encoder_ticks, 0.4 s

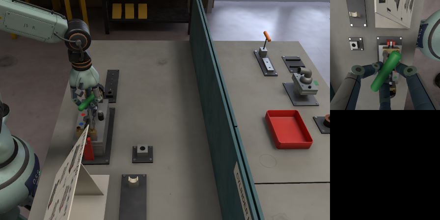R joints -12 -12 121 -5 64 -136, 308 49 259, 0 -5 -100, -86 51 -3, 4, tips 0 -12 146, 9 6 146, -6 4 146. Torso joints 285. Base. Camera 497 -758 977, 6 73 -68, 100 -6 3
1914,1915,3421,1995,2780,504,4,0,-12,146,9,6,146,-6,4,146,285,0,0,2048

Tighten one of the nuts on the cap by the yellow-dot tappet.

1917,1930,3421,1999,2774,709,0,1,2,139,0,-7,139,-1,-1,143,285,0,0,2048
